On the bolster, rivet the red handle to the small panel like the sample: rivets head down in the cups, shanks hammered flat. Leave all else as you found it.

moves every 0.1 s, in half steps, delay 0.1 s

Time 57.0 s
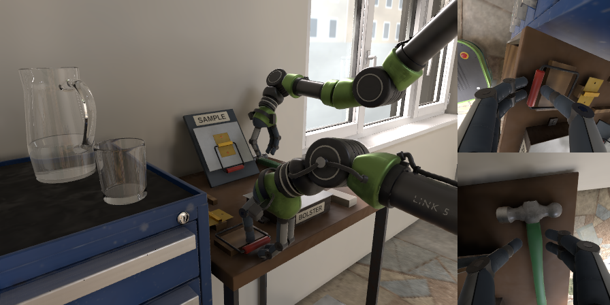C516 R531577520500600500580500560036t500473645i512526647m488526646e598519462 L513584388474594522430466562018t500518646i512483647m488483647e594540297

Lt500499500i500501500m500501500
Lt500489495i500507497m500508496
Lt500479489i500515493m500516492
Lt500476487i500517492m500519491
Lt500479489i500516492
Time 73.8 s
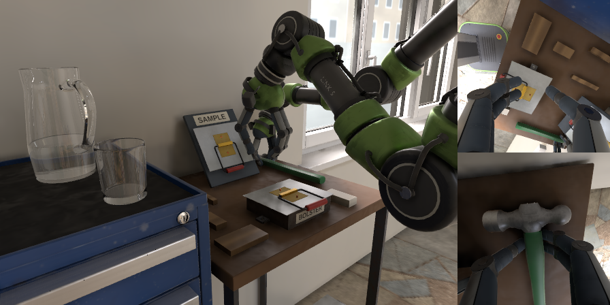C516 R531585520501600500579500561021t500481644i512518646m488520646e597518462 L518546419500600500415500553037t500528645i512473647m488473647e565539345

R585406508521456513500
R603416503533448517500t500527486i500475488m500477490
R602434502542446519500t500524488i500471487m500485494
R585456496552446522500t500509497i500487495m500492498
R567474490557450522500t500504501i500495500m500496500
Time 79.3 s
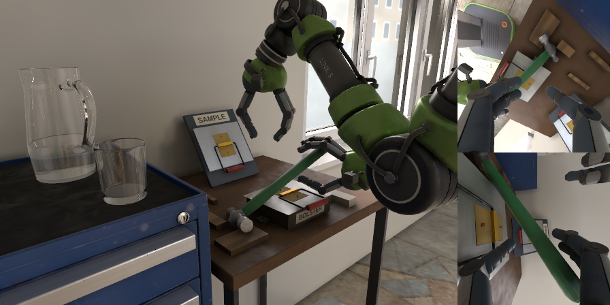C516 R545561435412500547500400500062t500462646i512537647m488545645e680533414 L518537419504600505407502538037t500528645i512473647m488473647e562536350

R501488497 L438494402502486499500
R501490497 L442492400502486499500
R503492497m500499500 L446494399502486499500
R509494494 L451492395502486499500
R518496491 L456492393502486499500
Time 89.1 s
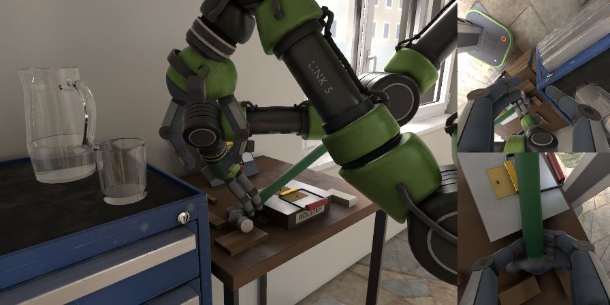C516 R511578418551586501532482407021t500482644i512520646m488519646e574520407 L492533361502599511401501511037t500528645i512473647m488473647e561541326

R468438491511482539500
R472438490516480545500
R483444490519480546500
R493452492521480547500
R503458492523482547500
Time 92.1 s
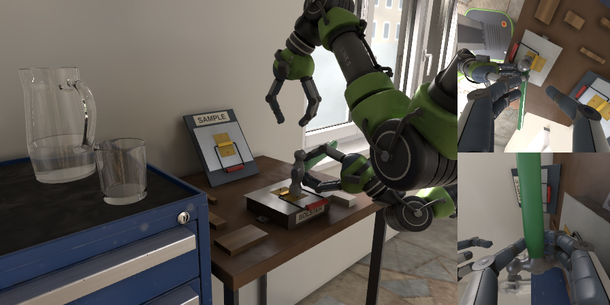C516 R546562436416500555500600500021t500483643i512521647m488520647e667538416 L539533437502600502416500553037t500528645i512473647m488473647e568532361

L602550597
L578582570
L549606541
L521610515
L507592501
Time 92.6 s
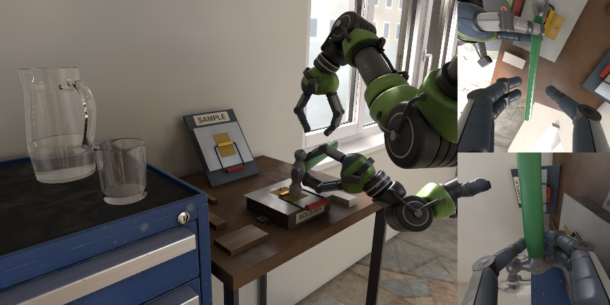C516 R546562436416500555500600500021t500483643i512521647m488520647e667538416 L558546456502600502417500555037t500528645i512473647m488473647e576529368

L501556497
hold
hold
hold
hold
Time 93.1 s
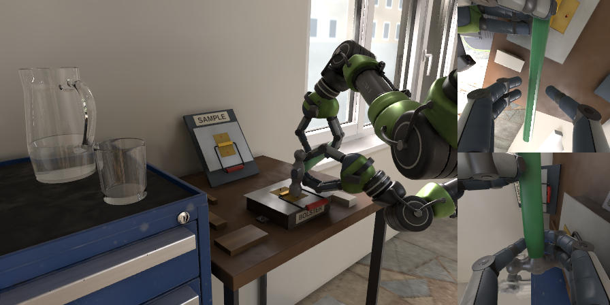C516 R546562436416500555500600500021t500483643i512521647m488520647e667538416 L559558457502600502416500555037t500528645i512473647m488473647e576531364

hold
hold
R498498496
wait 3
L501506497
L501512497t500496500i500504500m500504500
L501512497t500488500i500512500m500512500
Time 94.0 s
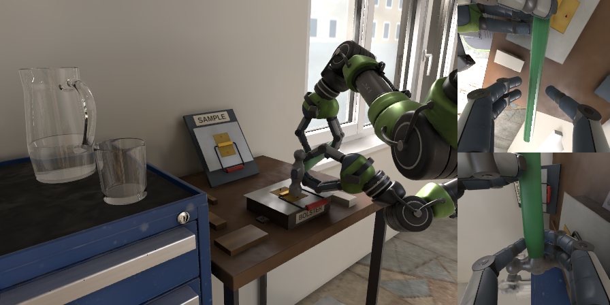C516 R545562436416500555500600500021t500482644i512521647m488520646e667538416 L559559457502600503416500555037t500528645i512473647m488473647e576531364

Li500512500m500512500
Lt500494500i500505500m500505500
Rt500525489i500472487m500473487 Lt500492497i500507498m500507498
Lt500481491i500514494m500514494
Lt500472484i500523489m500523489
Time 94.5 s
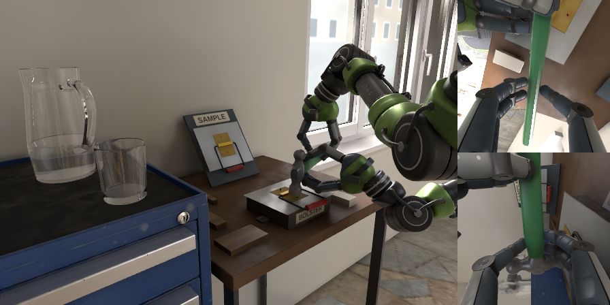C516 R545562436416500555500600500021t500482644i512521647m488520646e667538416 L559560457502600503416500555017t500517645i512483647m488483647e576531364

Lt500472484i500523489m500523489
Li500523490m500524490
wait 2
R501500497t500513495i500486495m500486495 Lm500524489
Rt500499500i500499500m500499500
Rt500499500i500501500m500501500
Rt500498500i500503500m500503500
Rt500497500i500504500m500504500
Rt500495501i500504500m500505500
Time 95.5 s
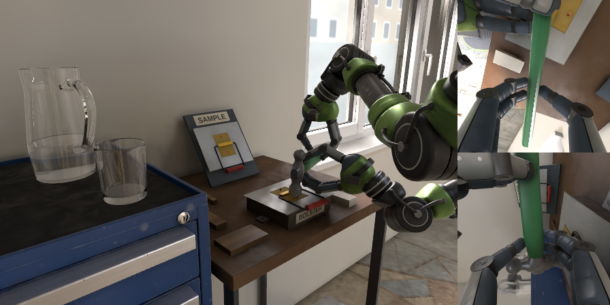C516 R546562435416500555500600500025t500479644i512522647m488521647e667538416 L559560457502600502417500555014t500515644i512484646m488484646e576531364

Rt500494501
hold
hold
hold
hold
hold
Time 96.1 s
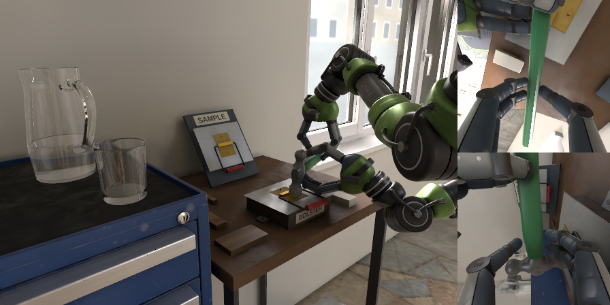C516 R545562435416500555500600500036t500473645i512526647m488526647e667538416 L559560457502600503416500555014t500515643i512484646m488484646e576531364

R502498495
R506498493
R521494489497498503500
R546486481489494511500 Lt500474486i500524489
R580472485478488524500
R611454502463484541500
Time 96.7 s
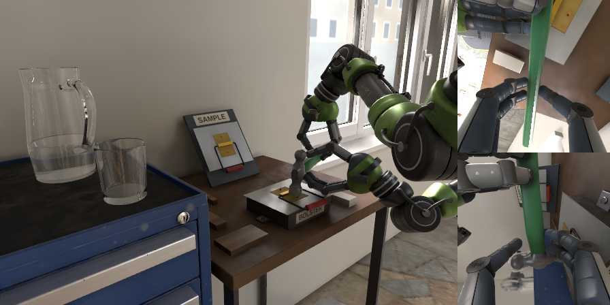C516 R550561434415499553497600496036t500473645i512526647m488526647e669537417 L559560457502600503416500555014t500515643i512484646m488484646e576531364

R627438526453484554500
R633428550446488563500
R630424566446496569500
R627426578448506573500
R623432586451518576500
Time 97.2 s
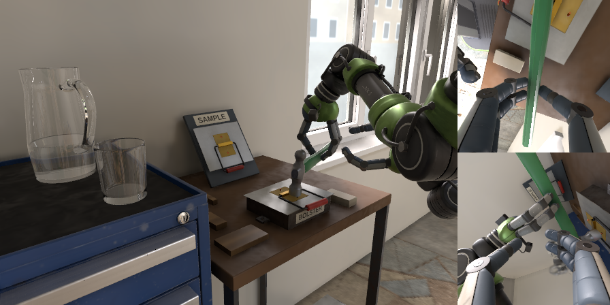C516 R577547442415482549460582460036t500473645i512526647m488526647e688528422 L559560457502600503416500555014t500515643i512484646m488484646e576531364

R624444592454528579500
R623460595457540580500
R623478595462548580500
R619496590464556582500
R615514585468560580500
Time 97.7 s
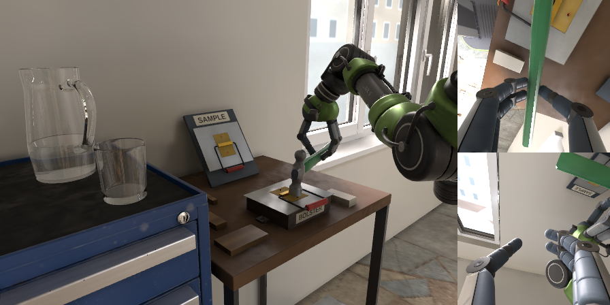C516 R604538463447460575415530456036t500473645i512526647m488526647e694524408 L559560457502600503416500555014t500515643i512484646m488484646e576531363

R607532577470562581500
R598544570474564580500
R585554565477564581500
R572562561479564582500
R557566561485560584500
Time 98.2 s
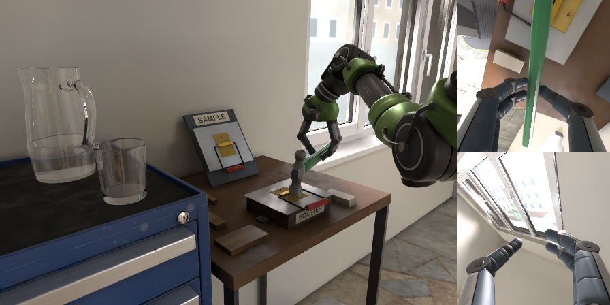C516 R627546479510464593405469499036t500473645i512526647m488526647e680531392 L559560457502600503416500555014t500515643i512484646m488484646e576531364

R545566557490558586500
R530562559495556588500
R517556558499554589500 Lt500475487
R503548561504550589500
R491540562511548591500
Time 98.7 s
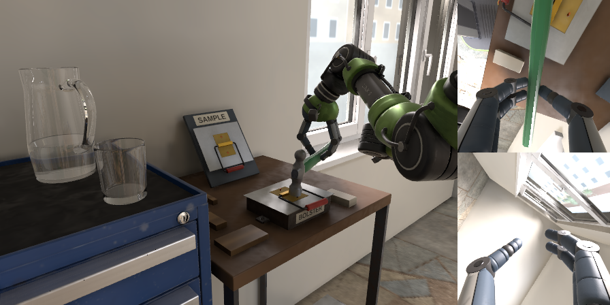C516 R636560492562493578449420533036t500473645i512526647m488526647e656540393 L559560457502600503416500555014t500515643i512484646m488484646e576531364

R478528563517548590500
R467516563521548589500
R458504560523548588500
R449494555525548587500
R439486546525548587500
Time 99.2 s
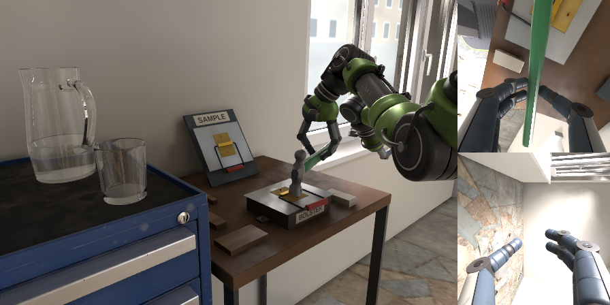C516 R631566505578532554521406526036t500473645i512526647m488526647e639543407 L559560457502600503416500555014t500515643i512484646m488484646e576531364

R428478536525550587500
R418470522522552586500
R407464505518554586500
R397462486511554584500
R386460464502556585500
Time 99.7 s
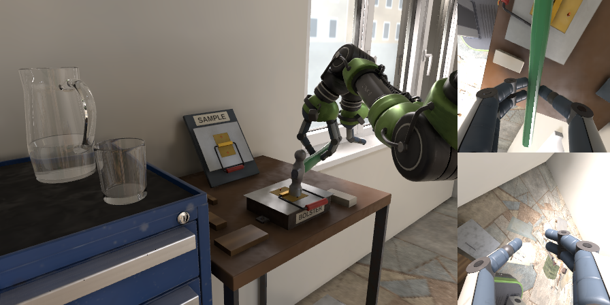C516 R613562511561571534577437491036t500473645i512526647m488526647e632543419 L559560457502600503416500555014t500515643i512484646m488484646e576531363

R380460443495556584500
R377460421486554581500
R383464403478550574500 Lt500475488i500525488m500525488
R395472391473544565500
R415484397472536553500
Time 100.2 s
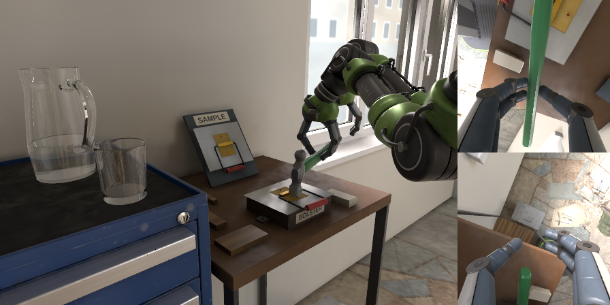C516 R587555497519598511590487459036t500473645i512526647m488526647e630543421 L559560457502600503416500555014t500515644i512484646m488484646e576531363

R439500413476528538500
R464510439484518524500
R482508466
R494504485
hold
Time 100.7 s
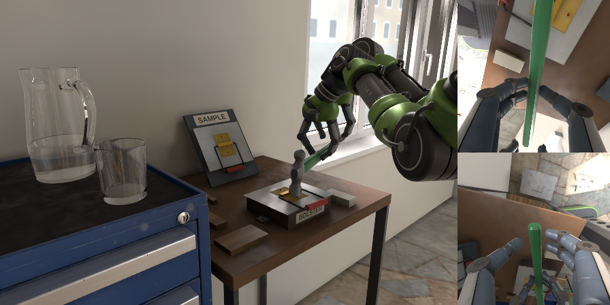C516 R576555482497600496584500445036t500473645i512526647m488526647e634544414 L559560457502600503416500555014t500516644i512484646m488484646e576531363

hold
hold
R502516495498500501500
R501532493
R501534493
R500524496
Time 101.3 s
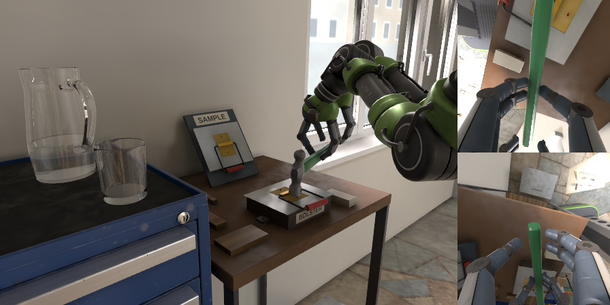C516 R575557482497600495584500445036t500473645i512526647m488526647e635544413 L559560457502600503416500555014t500516644i512484646m488484646e576531363

hold
hold
hold
Rt500504500i500495500m500495500
R501500497t500511500i500487500m500488500
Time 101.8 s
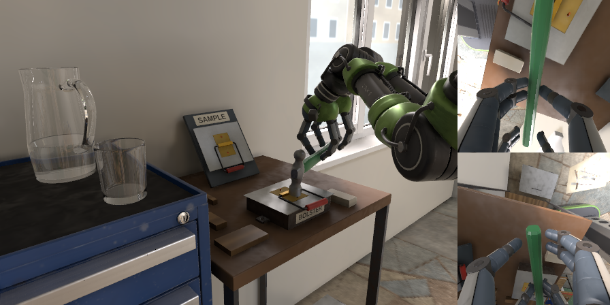C516 R575561481497600495584500445036t500473645i512526647m488526647e636544411 L559560457502600503416500555014t500516644i512484646m488484646e576531363

Rt500511500m500488500
Rt500503500i500498499m500499499
Rt500506497i500495497m500495497
Rt500518492i500486494m500486494
Rt500528485i500477490m500477490
Rt500527485i500476489m500477490
Rt500527485m500477490 L501500497
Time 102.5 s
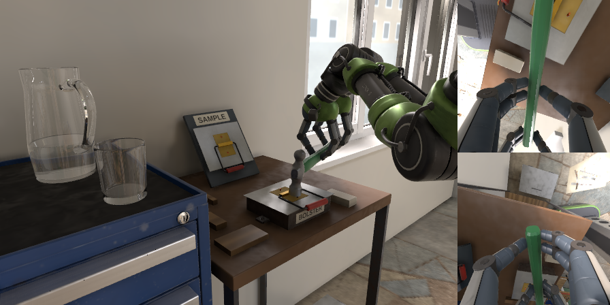C516 R575561481497600495584500445016t500484643i512517646m488517645e636544411 L559560457502600503416500555014t500516644i512485646m488484646e576531363

Rt500526486
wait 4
Lt500487495i500513495m500513495
Lt500499500i500501500m500501500
Lt500502500i500499500m500499500
Lt500502500i500498500m500498500
hold
hold
L499500498502500499500
L499504498
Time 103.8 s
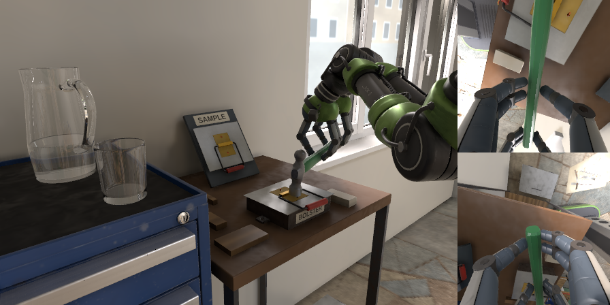C516 R575561481497600495584500445016t500484643i512517646m488517645e636544411 L559560457502600503416500555019t500519644i512482646m488482646e576531363

R501498497504500498500 L497518499504500498500
R501498497506500498500 L496538500507500495500
R501496497507498495500 L494552502509500494500t500498501i500504500m500504500
R501496497509498494500 L494554502510500494500m500499500
R500496496510496494500 L496544502509500496500t500497501
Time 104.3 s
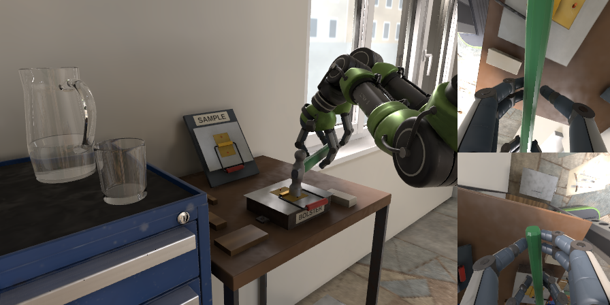C516 R576561481499600498584500446016t500484643i512517646m488517645e637544411 L558567457505600506416500555018t500518645i512483646m488483646e576533361

R500496496512496493500 Lt500496500i500504500
R501496497510498494500 Lt500496500i500504500
Lt500495500i500504500
Lt500496500i500504500
Lt500496500i500504500
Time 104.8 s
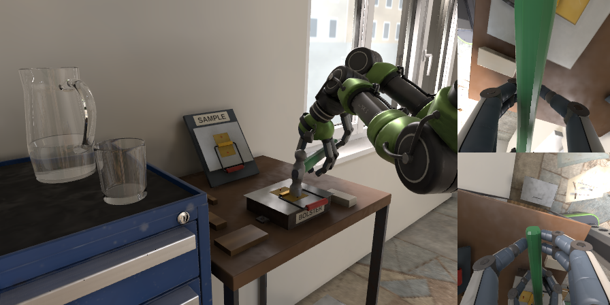C516 R576560481503600504585500447016t500484643i512517646m488516645e637544410 L558571458506599510417500555010t500512645i512489646m488481646e575534358

Lt500495500i500504500m500499500
Li500504500
R503498497 L501490497t500496500i500504500
R504498494 L502476495t500495497i500504498m500505499
R504498494497498503500 L504460494494500502500t500484491i500513494m500515496
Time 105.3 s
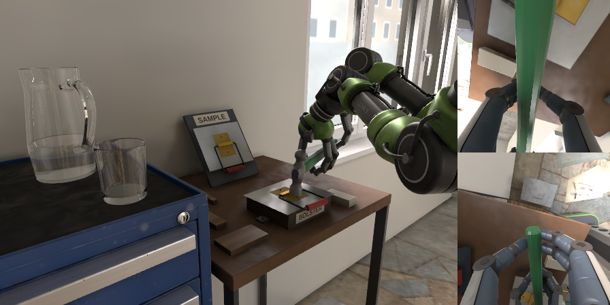C516 R576560481503600504585500447016t500484643i512517646m488516645e637544410 L558571458506599509416500555002t500506645i512494646m488480646e575534358

R506498498487498510500 L503450497484500509500t500499500i500502500m500504500
R504498500474498517500 L504448498477500514500t500502502m500502501
R506500504465500521500 L503444503474500517500t500504502i500499500m500496502
R506502504462500524500 L505440507473500519500t500489494i500513494m500507498
R507504501460500525500 L507436508473500519500t500475484i500524487m500517492
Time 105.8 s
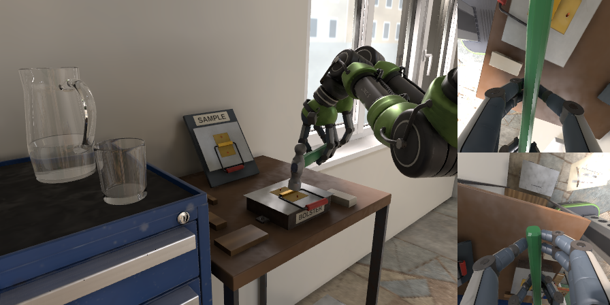C516 R576560482493599489585500447016t500484643i512517646m488516645e636544412 L558562457498600497416500555005t500509646i512489649m488484647e577531365

R504504500463498526500 L508440510474500517500t500469478i500530482m500524488
R504504500466498523500 L511446511478500515500t500471480i500529483
R504504498474498517500 L508460510483500511500t500480486i500522487m500518491
Rt500525487i500475489m500476489 L507476506t500482488i500519490m500515493
R500502494493500505500 Lm500516493
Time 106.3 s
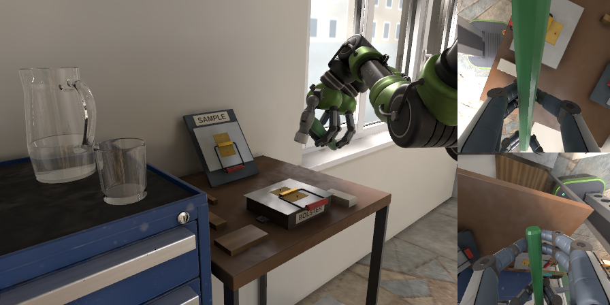C516 R577560482477591466585501447016t500484643i512517646m488517645e634543418 L559553459487597480416500555000t500497640i512498644m488492643e580523376

L502488499
Lm500516492
Lt500481487
hold
L501492502
Lm500516491
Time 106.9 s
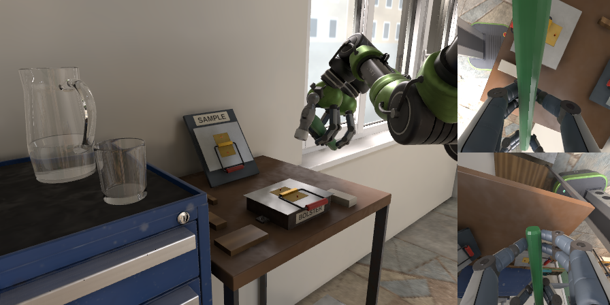C516 R577560482476590464585502447016t500484643i512517646m488517645e634543418 L559552459486597479416500555000t500498640i512498644m488493644e580522378

R500502494
R499502492507498495500 L500508500505500496500m500517491
R495502487533500476500 L495600493529500482500
R492502481565500454500 L490704485557500464500
R489496479573500451500 L490682476560500461500m500515493
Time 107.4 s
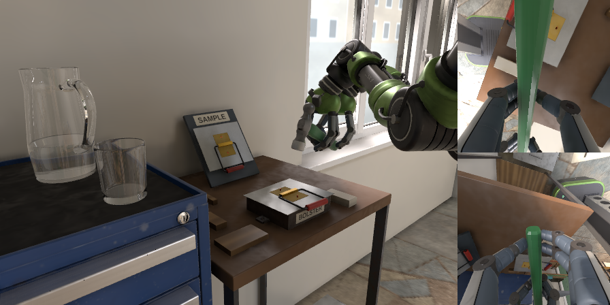C516 R577561482483595473584500446016t500484643i512517646m488516645e634543417 L559561460491599487417500555000t500497640i512498644m488494643e579524375

R494490485557498464500 L493546477541498473500
R500492494518498491500 L501428491509498494500i500520489m500514493
R506500504478498515500 L505380502477500514500
R508502510463500526500 L507402506467500520500
R503502501504500498500t500524488 L502506504504500498500t500481487
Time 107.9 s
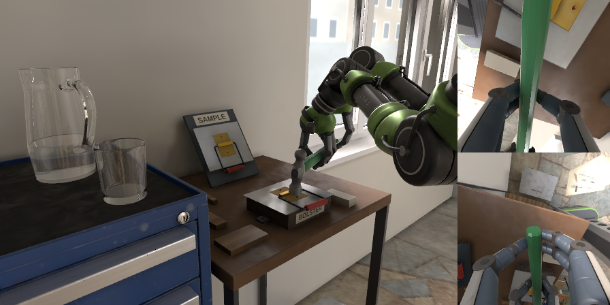C516 R576560481496600493585500447016t500484643i512517646m488516645e637544411 L558566457501600501416500555000t500497640i512498644m488495643e576532362

hold
Lm500515492
R498496490507500495500
L501498497m500514493
L503498501498500501500
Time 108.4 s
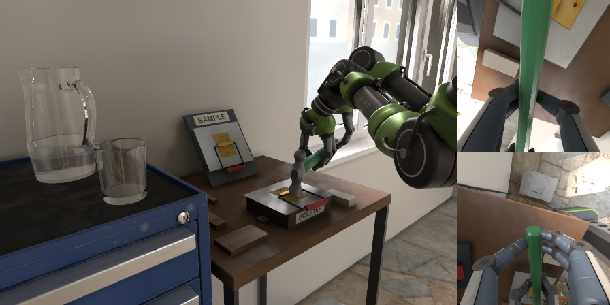C516 R576560480499600498585500447016t500484643i512517646m488516645e637544410 L558568457503600506416499555000t500496640i512499644m488495643e576533361

L502484499496500502500m500515492
R501498497500498500500 L501466497493500503500
R503498497488498507500 L504448498486500508500
R504500500471498518500 L503434503478502515500i500521488
R506504504457500526500 L507432508472502520500
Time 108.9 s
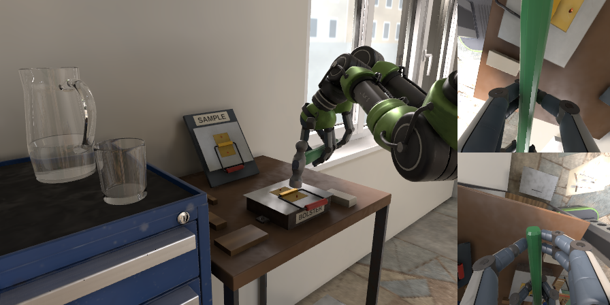C516 R576560481497600494585500447016t500484643i512517646m488516645e637544411 L558564457500600500416500554000t500497640i512499645m488495643e576531363

R507506506454500530500 L510434513470500521500
R506506504460500525500 L512436514473500518500
R504504500470500521500 L512446513479500513500
R502502495479500513500 L507460506486500508500
L505476502
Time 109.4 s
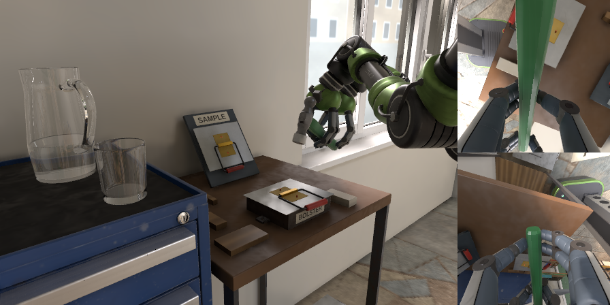C516 R577560482478592466585501447016t500484643i512517646m488516645e634543418 L559553459487597480416500555000t500497640i512499644m488495643e579523376

hold
hold
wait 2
Rt500524489i500474487 L504492498
hold
R500502494507500495500 L503508497506500498500
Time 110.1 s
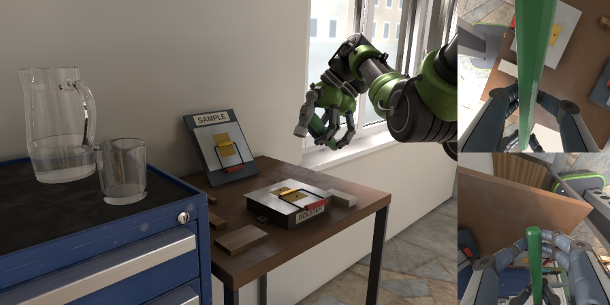C516 R577560482477590463585500447016t500484643i512517646m488516645e634543419 L559552459486597478416501555000t500497640i512499644m488495643e580521378

R495502489536500477500 L496598491529500482500
R491502482568498455500 L489704483557500464500
R489496479574498453500 L490680476560500461500t500481487
R493490483555498467500 L494546479
R500492494518500491500 L501428491509500494500
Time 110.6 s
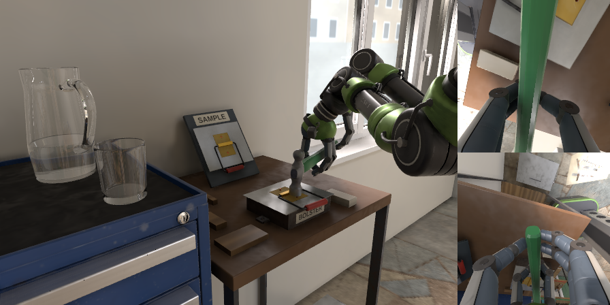C516 R576561481496599490585499447016t500483644i512516646m488515645e636544412 L558576458501600501416500555000t500496640i512499644m488495643e576532362

R506500504480500515500t500526487i500476489m500478490 L505380502478500515500
R509502511451500533500 L509386511459500526500
R510504513435500542500 L512392519451500533500t500480486m500515492
R507504508442500537500 L514410518461500527500
L512444508476500516500
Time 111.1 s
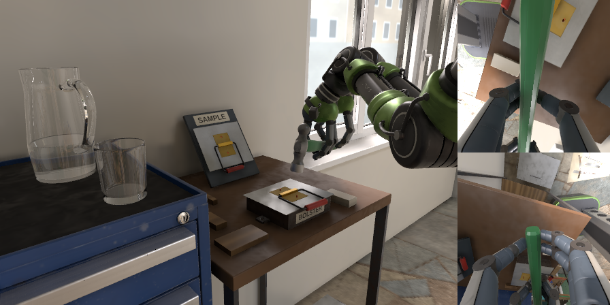C516 R576560482487597478585500447016t500483644i512516646m488515645e634544415 L558559458493599489416500555000t500497641i512499645m488495643e578527371

R498500490507500495500 L502538495507500495500
R492498481551500466500 L491658484541500473500
R489496479575498452500 L488702475560500461500i500521488
R492492481565498458500 L493600477549500467500
R498492490535500479500 L499468487523500486500i500520488
